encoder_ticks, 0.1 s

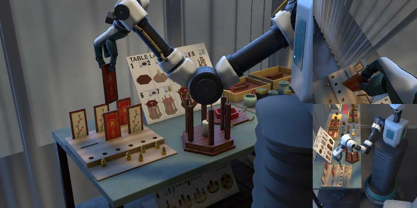R joints 50 -5 92 -17 -105 12, 591 -238 323, 0 0 -100, 94 -33 0, 2, tips 16 37 125, 24 54 125, 7 53 126, -10 41 61, -21 40 55. Torso joints 442. Base. Camera 263 822 611, 16 -92 -36, -99 -15 -5
2612,1996,3096,1858,848,2189,2,16,37,125,24,54,125,7,53,126,-10,41,61,-21,40,55,442,0,0,2048

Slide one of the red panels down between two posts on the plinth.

2610,1989,3110,1849,840,2185,0,16,42,123,23,52,125,6,50,124,-10,41,61,-21,40,55,442,-16,12,2020
